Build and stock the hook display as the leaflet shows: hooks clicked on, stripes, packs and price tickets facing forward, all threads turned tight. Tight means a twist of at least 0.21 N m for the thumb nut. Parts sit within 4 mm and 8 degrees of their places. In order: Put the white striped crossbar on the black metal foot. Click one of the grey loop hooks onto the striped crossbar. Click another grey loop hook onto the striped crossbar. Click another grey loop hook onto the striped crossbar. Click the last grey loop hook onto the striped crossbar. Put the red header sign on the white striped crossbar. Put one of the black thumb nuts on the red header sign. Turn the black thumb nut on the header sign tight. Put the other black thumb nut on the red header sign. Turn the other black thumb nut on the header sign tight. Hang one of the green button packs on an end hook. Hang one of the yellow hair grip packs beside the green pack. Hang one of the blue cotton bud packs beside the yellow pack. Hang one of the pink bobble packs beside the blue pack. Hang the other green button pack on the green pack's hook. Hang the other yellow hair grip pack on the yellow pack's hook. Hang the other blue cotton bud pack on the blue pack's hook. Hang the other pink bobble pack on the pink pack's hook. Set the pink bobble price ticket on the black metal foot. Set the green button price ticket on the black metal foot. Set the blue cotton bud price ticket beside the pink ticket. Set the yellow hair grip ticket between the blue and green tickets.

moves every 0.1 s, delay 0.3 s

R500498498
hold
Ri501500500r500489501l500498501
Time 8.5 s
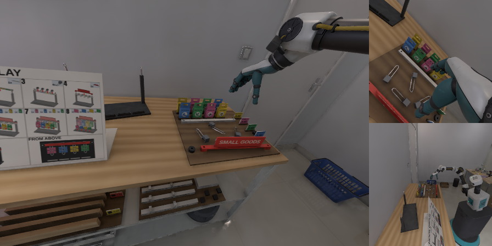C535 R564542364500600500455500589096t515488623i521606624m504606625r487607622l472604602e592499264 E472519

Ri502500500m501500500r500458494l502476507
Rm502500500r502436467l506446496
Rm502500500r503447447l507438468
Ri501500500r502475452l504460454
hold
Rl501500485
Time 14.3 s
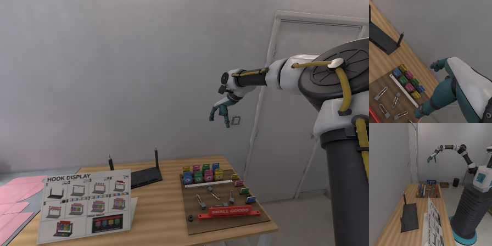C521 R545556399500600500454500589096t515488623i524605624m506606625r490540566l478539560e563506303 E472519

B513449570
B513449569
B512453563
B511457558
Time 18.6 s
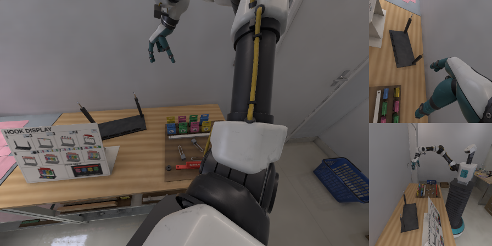C548 R478562401514599495409515538096t515488623i524605624m506606625r490540566l478539560e537505328 E444546

R532547483494477495500
R529549480494475496500
R524549479495474498500
R519548477495473499500
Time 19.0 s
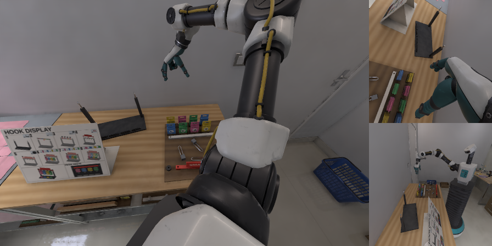C548 R493582396524597493404525509096t515488623i524605624m506606625r490540566l478539560e549519334 E444546

R515546475495472500500
R510543475496473502500
R506540475496474504500e511547502
R502537475496475504500e509545500
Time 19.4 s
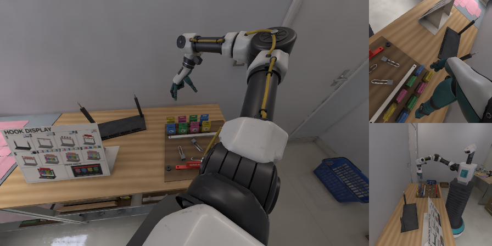C548 R503603388529596496408526469096t515488623i524605624m506606625r490540566l478539560e557538337 E444546

R499532477498476505500e504541500
R496529478498478505500
R495523480498480505500
R494521482499483505500
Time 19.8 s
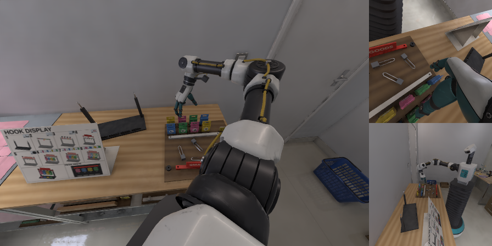C548 R505620378524597501425519436096t515488623i524605624m506606625r490540566l478539560e561556338 E444546

R493516485499485505500
R493512487499488504500
R494509490500491503500
R497505493500494502500
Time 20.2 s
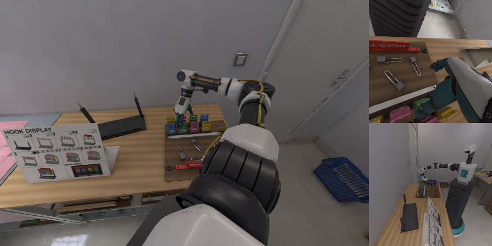C548 R502631371515599505445512417096t515488623i524605624m506606625r490540566l478539560e561570337 E444546

R498502495
hold
hold
hold
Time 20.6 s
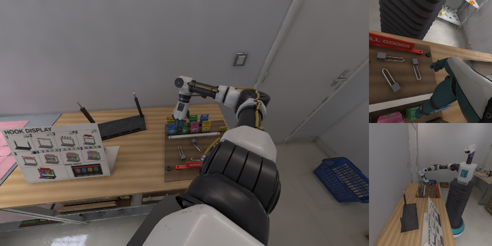C548 R500635368510599505455509411096t515488623i524605624m506606625r490540566l478539560e561575336 E444546

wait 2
R499497498
hold
R500497499
R500498499
hold
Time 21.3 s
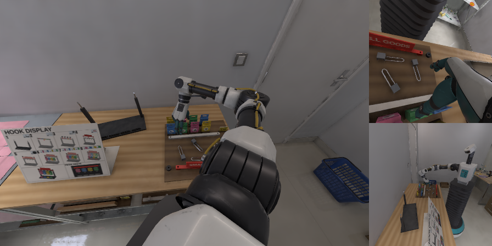C548 R500635368510599505455509411096t515488623i524605624m506606625r490540566l478539560e561574336 E444546

R501499499500499500500t500509501i500488501m500491500
R504501500501497500500t500512501i500485501m500488500
R508504500501496500500t500512501i500487500m500488500
R510506501501495500500t500512500i500489500m500488500
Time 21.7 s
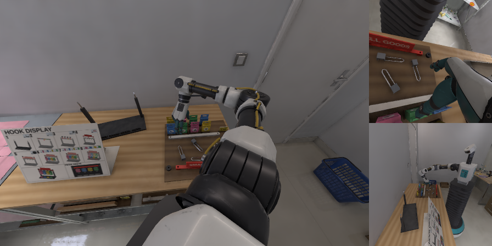C548 R500635368510599505455509411096t515488623i524605624m506606625r490540566l478539560e561574336 E444546

R512507501500494500500t500513500i500488500m500488500
R514508502500493500500t500513500i500487500m500488500
R516509502501492500500t500512500i500488500m500488500
R518511503501491500500t500511500i500488500m500488500
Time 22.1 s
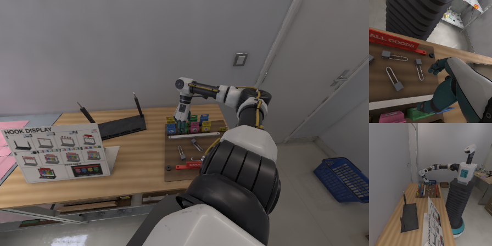C548 R503637369510599507461510408070t515503624i524587625m506590625r490540566l478539560e562573336 E444546

R520512503501490500500t500510500i500495500m500488500
R522513503501489500500t500509500i500495500m500495500
R524513504502489499500t500502500i500497500m500495500
R523513504502489500500t500503500m500497500
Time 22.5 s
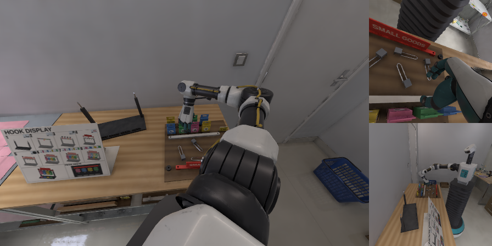C548 R510642370508599509473511404040t515518624i524572626m506575625r490540566l478539560e563571336 E444546

R522513505502489500500t500505499i500497499m500496499l501500499
R521513505502489501500t500502500i500499500m500499500
R519513506502490501500t501507499i500496500m500496499
R516511506502491501500t500499500i500501500m501500500
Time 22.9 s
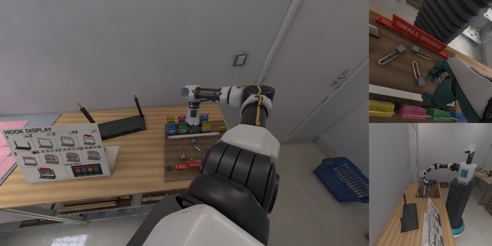C548 R520649373507599512489513401030t515524624i524568625m506569625r490540566l478539560e564569336 E444546

R512512506503492502500i500501500
R509512507504493502500
R506512506504494502500m500501500
R503511505503496502500
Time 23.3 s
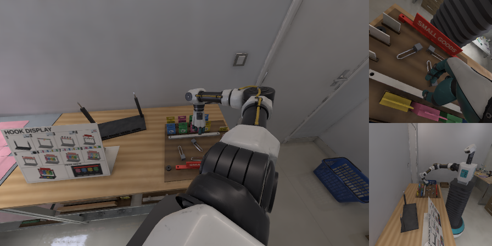C548 R527655376502599516503515401023t515528624i524566625m506566625r490540566l479539559e564571335 E444546

R502510503502497501500
R500509500
R499508499
R499506499
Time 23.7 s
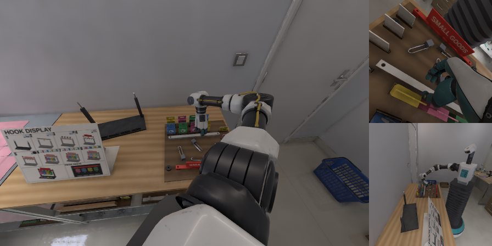C548 R530661379498598520510520403027t515526624i524567625m507568625r490540566l479539559e565579332 E444546

R500504498
R500501498
R500499499
hold
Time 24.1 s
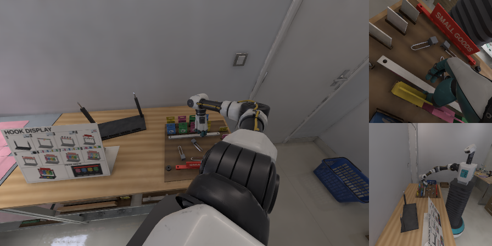C548 R530665379498598520511521403027t515526624i524567625m507568625r490540566l479539559e564585331 E444546

hold
R498506497
R497512495
R497513495500501501500
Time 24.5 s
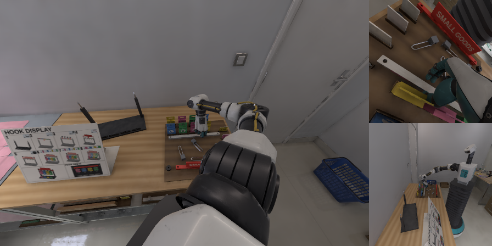C548 R530665379498598521511521403027t515526624i524567625m507568625r490540566l479539559e564585331 E444546

R499509497
R500505496
R500501494
R500498493
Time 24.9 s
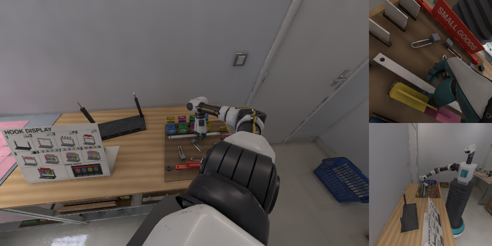C548 R529670378497598521510521403027t515526624i524567625m507568625r490540566l479539559e562591328 E444546

R500498492
R501499496497500499500t500502500i500501500
R500499500494500499500
R499499501494500499500
